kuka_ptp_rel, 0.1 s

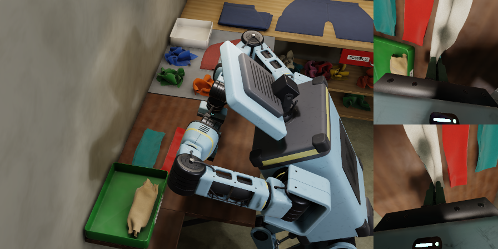R joints 138 56 -105 137 -96 79 -9, 407 -211 97, 22 2 -98, 98 0 22, 3. L joints 138 14 -103 117 -91 76 13, 413 -1 97, 21 -3 -98, -98 0 -21, 3. Torso joints 352. Base. Camera 231 1203 1387, 13 -73 -67, -98 -20 3

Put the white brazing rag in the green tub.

R: GRIP(0.6)
L: GRIP(0.5)
